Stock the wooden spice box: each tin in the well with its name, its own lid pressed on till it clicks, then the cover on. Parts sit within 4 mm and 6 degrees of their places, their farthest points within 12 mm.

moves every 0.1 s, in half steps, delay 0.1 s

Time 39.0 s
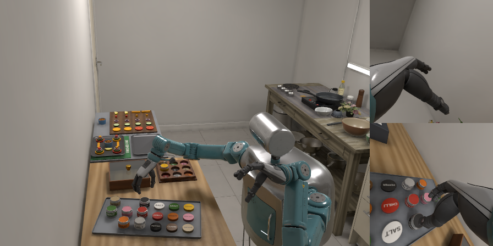C523 R460734604501600500424501435060t515509624i524584626m507584625e513719671 L552647484425546452537589527096t515512623i521394624m504394625e594698462

R492548458499496501500
R496542480
R500530492
hold
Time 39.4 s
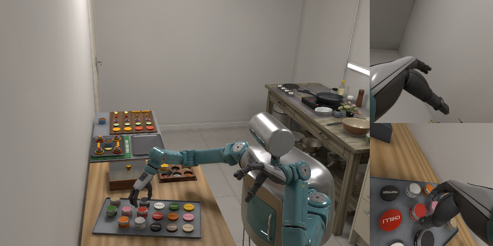C523 R459744596500600500425500433060t515509624i524584626m507584625e513724668 L552647484425546452537589527096t515512623i521394624m504394625e594698462

hold
hold
R500514503t500501500i500499500m500499500
R499528504t500504500
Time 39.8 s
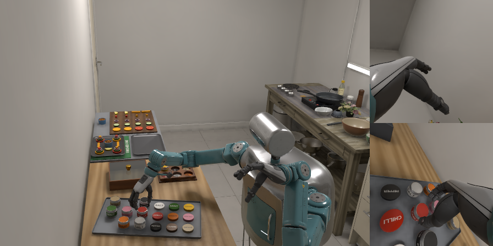C523 R459745596500600500425500433060t515509624i524584626m507584625e513724668 L552647484425546452537589527096t515512623i521394624m504394625e594698462

R500540503t500509500i499497500m500497500
R499542501t500501500i500499500m500499500
R500534500t500498500
R500524500m500501500
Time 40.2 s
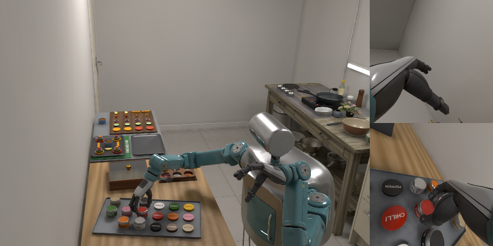C523 R459752596500600500425500433052t515515624i524582626m507582625e515726669 L552648484425546452537589527096t515512623i521394624m504394625e594698462

R500512500
hold
R500500500
Rt500503500i500497500m500497500
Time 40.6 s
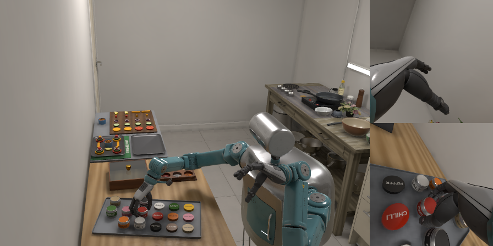C523 R459755596500600500425500433057t515511624i524583626m507583625e516728670 L552647484425546452537589527096t515512623i521394624m504394625e594698462

Rt500509500i500492500m500492500
Rt500512500i500488500m500488500
Rt500501500i500499500m500499500
Rt500505499i499499499m500499499
Rt501514498i499496499m499497499
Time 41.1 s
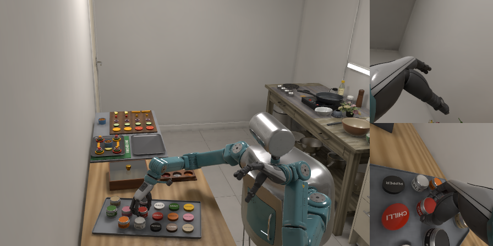C523 R459755596500600500425500433047t515515625i524577626m507577626e516728670 L552647484425546452537589527096t515512623i521394624m504394625e594698462

R500498500t501520496i499491498m499492497
R500482500
R500460503t501519496i499488498m500489497
R504438514m500490498
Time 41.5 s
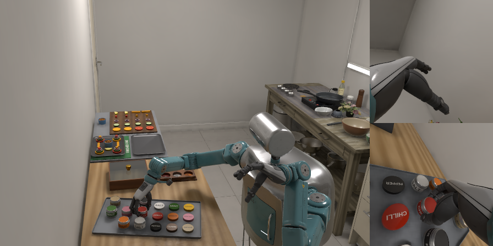C523 R459753596500600500425500433043t515519624i524577625m506577624e515726669 L552648484425546452537589527096t515512623i521394624m504394625e594698462

R507428534500502500500
R514440562
R521458587500502500500
R525476601500502500500
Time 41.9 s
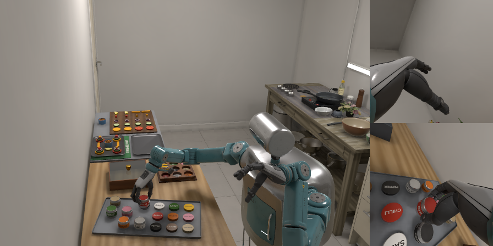C523 R460741603500600500425500434043t515519624i524576625m506576625e516721674 L552648484425546452537589527096t515512623i521394624m504394625e594698462

R523486602500504500500e563438595
R523494597
R524496592501502499500
R523498588e577348561
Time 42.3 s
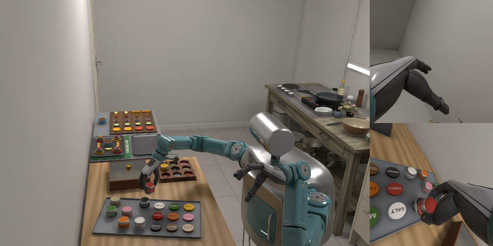C523 R466737624499600500423499436043t515519624i524576625m506576625e529709694 L552647484425546452537589527096t515512623i521394624m504394625e594698462

R521496587500502500500e578340539
R520496594500504500500e578374522
R522496601500506500500e573418515
R524500605
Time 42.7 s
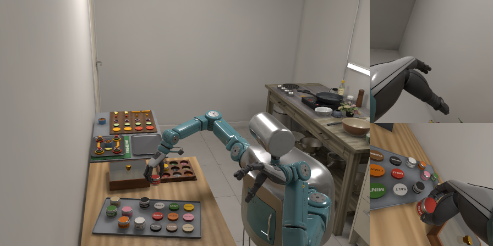C523 R471737643500600500423500437043t515519624i524576625m506576625e545679703 L552647484425546452537589527096t515512623i521394624m504394625e594698462

R524500605500504500500
R523502602
R525504601500502500500
R524508592501502499500
